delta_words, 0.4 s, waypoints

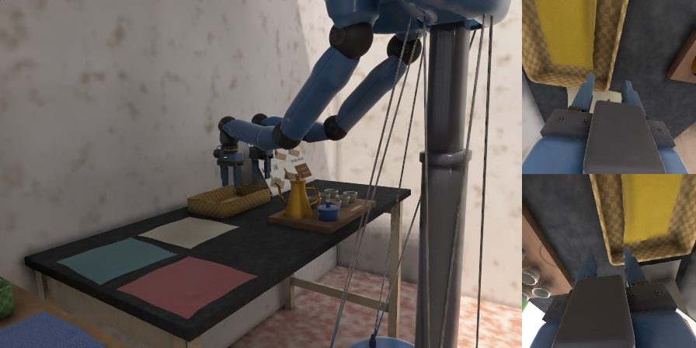R -8 329 1719, -1 100 0, -80 0 60, 50. L -126 329 1562, 0 100 0, 80 0 -61, 51. Base. Camera 1255, -1 18 98, 100 3 0

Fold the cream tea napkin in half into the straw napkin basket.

R right 0 L right 0 B500516500
